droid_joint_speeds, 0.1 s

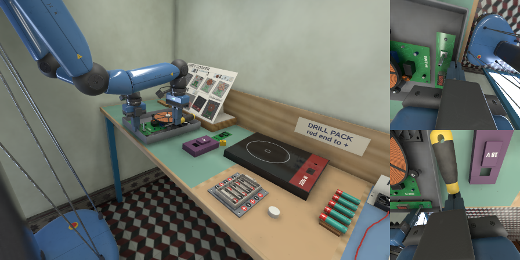R joints 0 17 83 0 -101 -10, 539 -215 967, -1 0 -100, 18 -98 0, 5. L joints -38 12 77 0 -89 -51, 419 -50 896, 0 0 -100, -100 0 0, 3. Torso joints 845. Base. Camera 79 -840 1295, 61 67 -43, 76 -65 7

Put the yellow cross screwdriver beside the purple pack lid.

[-0.02, 0.40, -0.96, -0.01, 0.69, 0.39, 1.00, -0.05, -0.07, 0.09, 0.00, -0.02, 0.05, 1.00, 0.000, 0.000, 0.000, 0.00]
